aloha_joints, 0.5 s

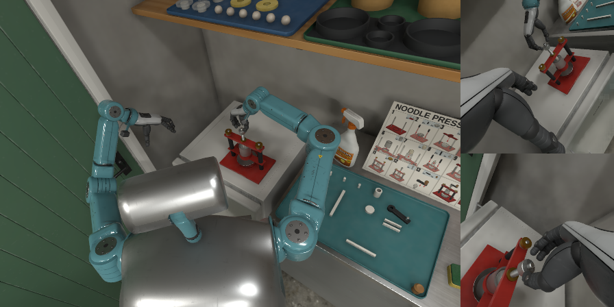R joints 101 32 -87 75 91 -60 4, 617 -129 195, 0 0 -100, 77 64 0, 31, tips 15 25 123, 24 71 125, 7 72 124. L joints 80 30 -31 81 78 -101 -21, 552 198 271, 0 0 -100, -50 86 0, 96, tips 15 12 123, 21 -106 124, 4 -106 125. Torso joints 342. Base. Camera -199 -162 986, 65 8 -76, -5 -99 -15
[1.388, 0.528, -0.539, 1.409, 1.353, -1.760, -0.365, 1.00, 0.015, 0.012, 0.123, 0.021, -0.106, 0.124, 0.004, -0.106, 0.125, 1.758, 0.558, -1.516, 1.305, 1.580, -1.045, 0.062, 0.33, 0.015, 0.025, 0.123, 0.024, 0.071, 0.125, 0.007, 0.072, 0.124, 0.342, 0.000, 0.000, 0.000]

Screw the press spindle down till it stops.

[1.388, 0.528, -0.539, 1.409, 1.353, -1.760, -0.365, 1.00, 0.015, 0.012, 0.123, 0.021, -0.106, 0.124, 0.004, -0.106, 0.125, 1.735, 0.562, -1.520, 1.314, 1.564, -1.024, 0.066, 0.39, 0.016, 0.020, 0.124, 0.023, 0.073, 0.125, 0.007, 0.073, 0.125, 0.342, 0.000, 0.000, -0.001]
